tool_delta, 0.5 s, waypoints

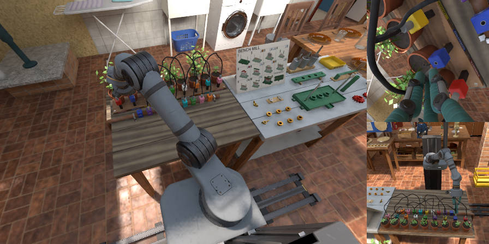R -323 638 688, -18 81 56, 40 58 -71, 10. Base. Head -17 54. Camera 790, 0 81 59, 100 0 0

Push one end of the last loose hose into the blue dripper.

R501496503501500500490 B500500500
